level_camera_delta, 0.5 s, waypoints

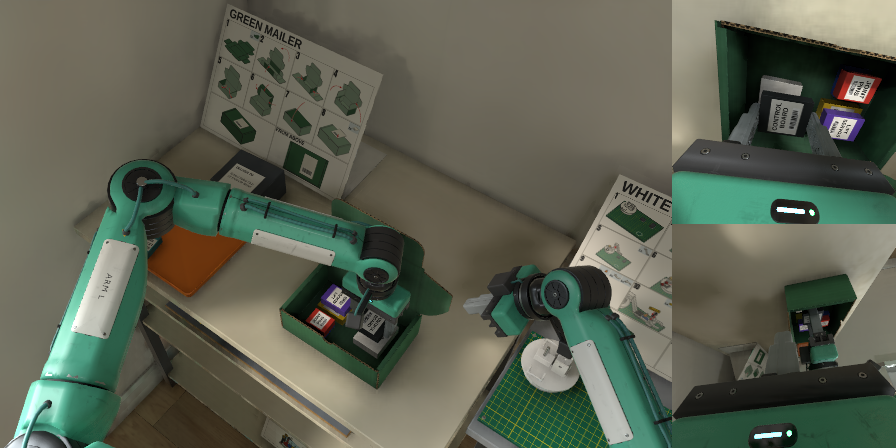R 225 925 559, -51 78 36, -59 0 -81, 0. L 64 1037 596, -1 100 1, -81 -1 58, 59. Base. Camera 1896, 0 78 62, 100 0 0

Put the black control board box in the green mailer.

R500500501500500500500 L500524500500500500490 B500500500
